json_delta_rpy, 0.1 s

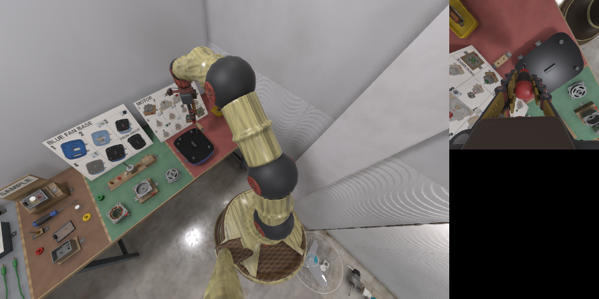R 679 151 1045, 0 -1 -100, -98 22 0, 28. Camera 40 171 1705, 47 -16 -87, -32 -95 0

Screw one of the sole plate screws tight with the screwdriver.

{"arm": {"position": {"x": -0.5, "y": 0.0, "z": 0.1}, "rotation": {"roll": 0.2, "pitch": 0.0, "yaw": -11.8}, "grip": 0.00}}
